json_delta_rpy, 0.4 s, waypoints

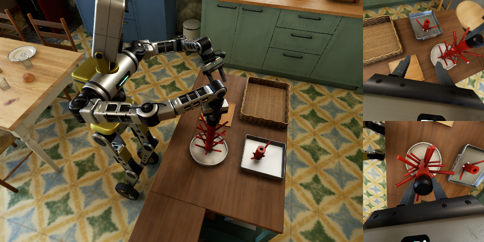R 554 34 276, 0 0 -100, 84 55 0, 40. L 514 255 320, 56 -27 -78, -44 -90 0, 64. Base. Camera 690 -628 1119, -26 56 -78, 92 39 -2

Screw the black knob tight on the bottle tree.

{"right": {"position": {"x": -1.7, "y": -0.7, "z": 0.5}, "rotation": {"roll": 0.4, "pitch": -0.2, "yaw": -51.8}, "grip": 0.28}, "left": {"position": {"x": 0.3, "y": -0.9, "z": 0.1}}}
